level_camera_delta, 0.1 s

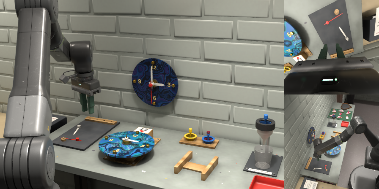R -223 541 1395, 1 100 4, -74 -2 67, 28. Base. Camera 649, -1 33 94, 100 4 0

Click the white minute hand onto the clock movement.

R468519537500470500500
